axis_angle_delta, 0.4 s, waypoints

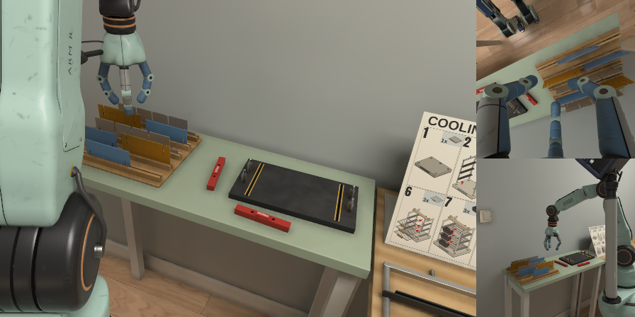R 391 177 181, 0 0 -100, 82 57 0, 52, tips 0 -41 147, 26 15 147, -26 15 147. Base. Camera -199 -252 528, 79 22 -57, 32 -94 8

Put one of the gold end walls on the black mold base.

position: 2.6 -0.2 -3.0; rotation: -0.01 -0.01 -1.00 17.5; gripper: 2.5; thumb: 0.0 2.1 0.0; index: -1.0 -0.5 0.0; middle: 1.0 -0.6 0.0
